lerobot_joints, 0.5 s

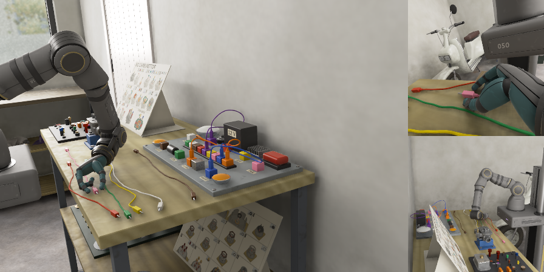R joints 18 61 32 109 -54 97 -103, 301 -93 9, -1 -87 -50, -100 2 0, 13, tips 13 22 105, 13 57 105, 5 37 63. Torso joints 579. Base. Camera 135 -1035 378, 45 85 -26, 88 -48 -6
{"j1.pos": 18.3, "j2.pos": 61.1, "j3.pos": 32.0, "j4.pos": 108.6, "j5.pos": -54.1, "j6.pos": 96.8, "j7.pos": -103.3, "grip.pos": 16, "thumb_x.pos": 13.4, "thumb_y.pos": 21.6, "thumb_z.pos": 104.6, "index_x.pos": 12.8, "index_y.pos": 56.6, "index_z.pos": 105.3, "middle_x.pos": 5.2, "middle_y.pos": 37.0, "middle_z.pos": 63.0, "t1.pos": 579.2, "forward.pos": 0.0, "left.pos": 0.0, "turn_left.pos": 0.0}

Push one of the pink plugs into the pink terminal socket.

{"j1.pos": 18.4, "j2.pos": 61.2, "j3.pos": 32.0, "j4.pos": 108.5, "j5.pos": -54.1, "j6.pos": 96.6, "j7.pos": -103.3, "grip.pos": 3, "thumb_x.pos": 12.7, "thumb_y.pos": 29.1, "thumb_z.pos": 104.7, "index_x.pos": 13.3, "index_y.pos": 48.9, "index_z.pos": 105.7, "middle_x.pos": 5.2, "middle_y.pos": 37.0, "middle_z.pos": 62.9, "t1.pos": 578.9, "forward.pos": 0.0, "left.pos": 0.1, "turn_left.pos": 0.0}
